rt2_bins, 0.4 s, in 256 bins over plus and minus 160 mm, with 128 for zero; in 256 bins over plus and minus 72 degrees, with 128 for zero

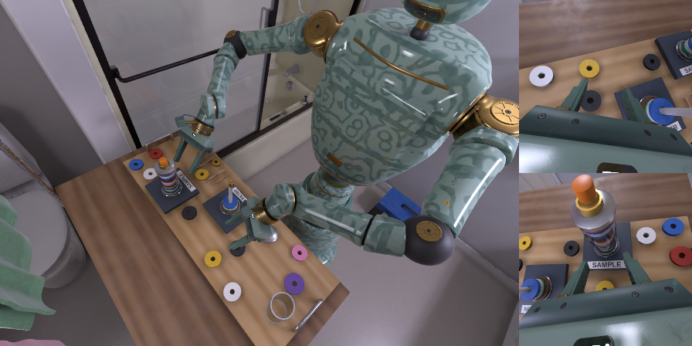R 527 -313 941, 66 12 -74, 17 -99 -1, 62. L 550 -35 917, 59 -31 -74, -49 -87 -3, 63. Base. Camera 734 177 1597, -46 -38 -80, -74 67 11

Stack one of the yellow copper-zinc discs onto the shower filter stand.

0 128 128 128 128 128 128 112 178 132 111 128 128 128 110 128 128 128
